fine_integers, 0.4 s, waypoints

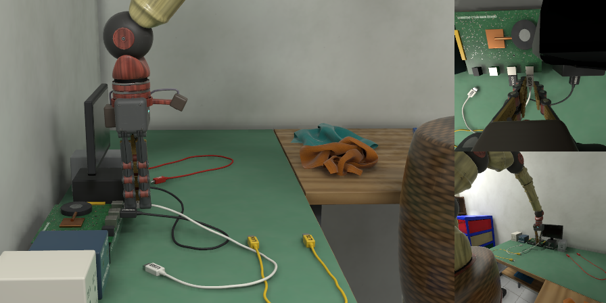R 515 416 62, -2 -2 -100, 72 -70 -1, 16. Base. Camera -336 1111 432, 65 -71 -26, -74 -68 0
51529,41561,6250,28865,12229,-450,1551,0,0,0

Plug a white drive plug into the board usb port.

52436,42566,6415,28910,12263,-240,0,4,3,1
